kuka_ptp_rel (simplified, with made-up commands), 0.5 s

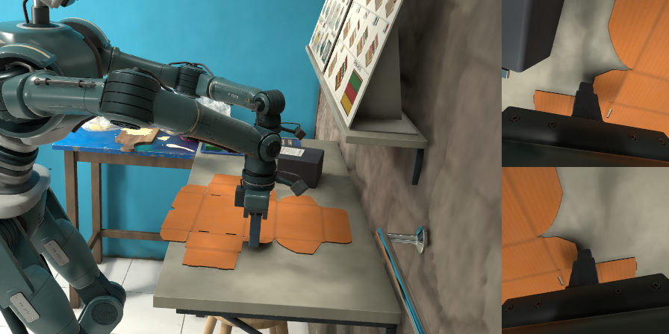R joints 105 40 -125 85 -76 67 45, 521 -261 26, 0 -1 -100, -10 -99 1, 0. L joints 76 14 -77 66 -107 93 45, 554 67 27, 0 0 -100, -10 -100 0, 0. Torso joints 383. Base. Camera 443 -1379 603, 5 94 -35, 100 -3 7

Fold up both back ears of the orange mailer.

R: PTP_REL {A1 -0.65, A2 -0.58, A3 0.23, A4 0.05, A5 -0.43, A6 -0.41, A7 0.83}
R: GRIP(0.2)
L: PTP_REL {A1 -0.39, A2 -0.62, A3 -0.37, A4 -0.45, A5 -0.29, A6 -0.63, A7 0.24}
L: GRIP(0.3)
